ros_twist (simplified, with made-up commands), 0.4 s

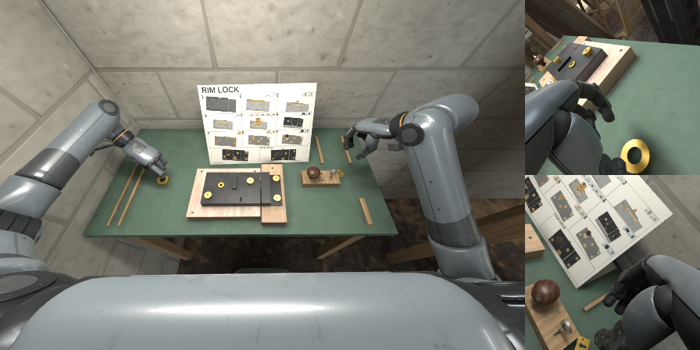R 481 -293 1039, 0 0 -100, 90 44 0, 28, tips 17 25 124, 26 69 125, 6 70 124, -13 41 67. L 492 390 909, -1 -1 -100, 37 93 -1, 28, tips 17 -16 108, 27 -77 109, 6 -44 75, -13 -40 67. Base. Camera 120 -1 1454, 55 -1 -84, -1 -100 0

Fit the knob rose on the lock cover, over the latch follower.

right_twist: {linear: {x: 0.000, y: 0.000, z: 0.000}, angular: {x: 0.00, y: 0.00, z: 0.00}}
right_gripper: {position: 0.028}
right_thumb: {thumb_x: 0.000, thumb_y: 0.000, thumb_z: 0.000}
right_index: {index_x: 0.000, index_y: 0.000, index_z: 0.000}
right_middle: {middle_x: 0.000, middle_y: 0.000, middle_z: 0.000}
right_ring: {ring_x: 0.000, ring_y: 0.000, ring_z: 0.000}
left_twist: {linear: {x: 0.011, y: 0.002, z: -0.110}, angular: {x: 0.02, y: 0.00, z: 0.00}}
left_gripper: {position: 0.028}
left_thumb: {thumb_x: 0.000, thumb_y: 0.000, thumb_z: 0.000}
left_index: {index_x: 0.000, index_y: 0.000, index_z: 0.000}
left_middle: {middle_x: 0.000, middle_y: 0.000, middle_z: 0.000}
left_ring: {ring_x: 0.000, ring_y: 0.000, ring_z: 0.000}
cmd_vel: {linear: {x: 0.000, y: 0.000}, angular: {z: 0.000}}
